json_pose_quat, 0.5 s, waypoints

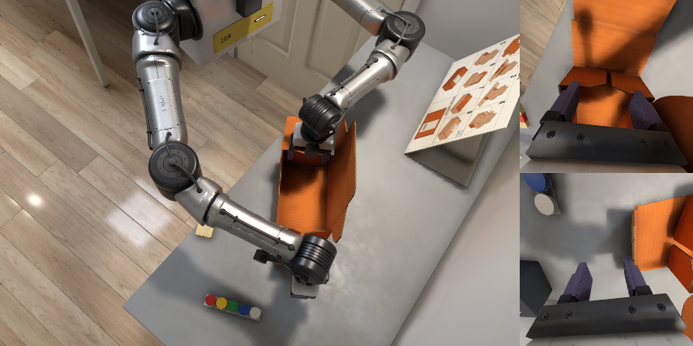R 682 -331 932, 0 0 -100, -68 74 0, 51. L 453 -84 939, 0 0 -100, 74 67 0, 78. Base. Camera 758 -595 1893, -32 35 -88, 66 75 6
{"right": {"position": [0.682, -0.331, 0.932], "rotation": [0.000, -0.363, 0.932, -0.002], "gripper": 0.051}, "left": {"position": [0.453, -0.084, 0.939], "rotation": [0.000, 0.404, 0.915, 0.001], "gripper": 0.078}, "base": [0.000, 0.000, 0.000]}

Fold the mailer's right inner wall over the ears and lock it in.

{"right": {"position": [0.646, -0.292, 0.948], "rotation": [-0.044, -0.361, 0.925, 0.111], "gripper": 0.052}, "left": {"position": [0.452, -0.083, 0.927], "rotation": [0.001, 0.403, 0.915, 0.000], "gripper": 0.079}}
